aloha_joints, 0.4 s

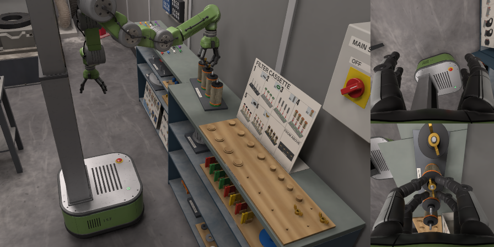R joints -16 40 18 50 127 138 149, 632 -39 918, 0 -1 -100, 100 -10 0, 14, tips 18 -17 147, 18 13 146, -18 16 147, -18 -14 146. L joints 92 -11 -10 98 28 -93 94, 74 433 606, 0 0 -100, 93 -36 0, 126, tips 18 74 147, 18 -74 147, -18 -74 147, -18 74 147. Torso joints 709. Base. Camera -68 -1460 1622, 31 76 -57, 93 -36 3
[1.607, -0.183, -0.167, 1.703, 0.488, -1.619, 1.645, 1.00, 0.018, 0.074, 0.147, 0.018, -0.074, 0.147, -0.018, -0.074, 0.147, -0.018, 0.074, 0.147, -0.282, 0.705, 0.317, 0.866, 2.216, 2.415, 2.598, 0.11, 0.018, -0.017, 0.147, 0.018, 0.013, 0.146, -0.018, 0.016, 0.147, -0.018, -0.014, 0.146, 0.709, 0.000, 0.000, 0.000]

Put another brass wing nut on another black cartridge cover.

[1.608, -0.183, -0.167, 1.703, 0.488, -1.619, 1.645, 1.00, 0.018, 0.074, 0.147, 0.018, -0.074, 0.147, -0.018, -0.074, 0.147, -0.018, 0.074, 0.147, -0.283, 0.702, 0.346, 0.861, 2.186, 2.455, 2.569, 0.18, 0.018, -0.021, 0.147, 0.018, 0.021, 0.146, -0.018, 0.021, 0.146, -0.018, -0.021, 0.147, 0.709, 0.000, 0.000, 0.000]
